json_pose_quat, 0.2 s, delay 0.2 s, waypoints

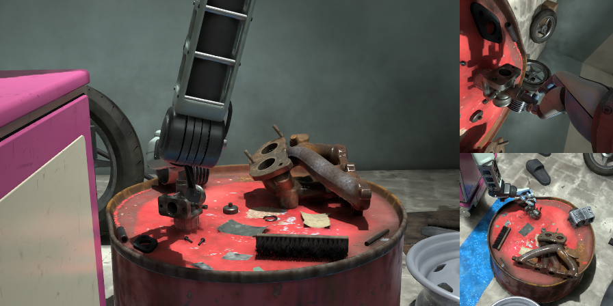R 802 -289 399, 85 -32 -41, 33 94 -5, 4, tips 14 28 104, 13 52 105, 6 38 53, -9 36 47, -18 35 43. Camera -194 -415 678, 97 4 -25, 3 -100 -3
{"arm": {"position": [0.802, -0.289, 0.399], "rotation": [0.531, 0.129, 0.830, -0.112], "gripper": 0.004, "thumb": [0.014, 0.028, 0.104], "index": [0.013, 0.052, 0.105], "middle": [0.006, 0.038, 0.053], "ring": [-0.009, 0.036, 0.047], "little": [-0.018, 0.035, 0.043]}}

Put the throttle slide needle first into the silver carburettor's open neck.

{"arm": {"position": [0.801, -0.290, 0.398], "rotation": [0.557, 0.136, 0.813, -0.103], "gripper": 0.000, "thumb": [0.016, 0.040, 0.100], "index": [0.015, 0.040, 0.101], "ring": [-0.008, 0.034, 0.047], "little": [-0.018, 0.034, 0.044]}}
